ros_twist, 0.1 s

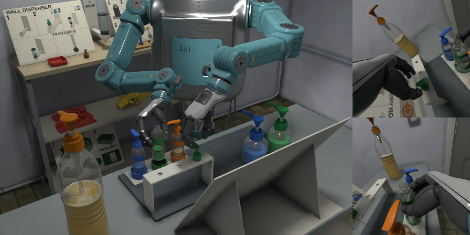R 598 -44 113, 65 46 -60, 54 -84 -4, 31, tips 15 22 124, 23 68 125, 6 69 126. L 671 91 180, 0 0 -100, -82 57 0, 41, tips 15 -19 125, 24 -75 126, 7 -75 126. Base. Camera 1510 220 707, -86 -19 -48, -21 98 -2

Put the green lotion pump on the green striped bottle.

right_twist: {linear: {x: 0.004, y: 0.000, z: -0.004}, angular: {x: 0.00, y: 0.00, z: 0.00}}
right_gripper: {position: 0.016}
right_thumb: {thumb_x: 0.000, thumb_y: 0.000, thumb_z: 0.000}
right_index: {index_x: 0.000, index_y: 0.000, index_z: 0.000}
right_middle: {middle_x: 0.000, middle_y: 0.000, middle_z: 0.000}
left_twist: {linear: {x: 0.000, y: 0.000, z: 0.000}, angular: {x: 0.00, y: 0.00, z: 0.00}}
left_gripper: {position: 0.041}
left_thumb: {thumb_x: 0.000, thumb_y: 0.000, thumb_z: 0.000}
left_index: {index_x: 0.000, index_y: 0.000, index_z: 0.000}
left_middle: {middle_x: 0.000, middle_y: 0.000, middle_z: 0.000}
cmd_vel: {linear: {x: 0.000, y: 0.000}, angular: {z: 0.00}}
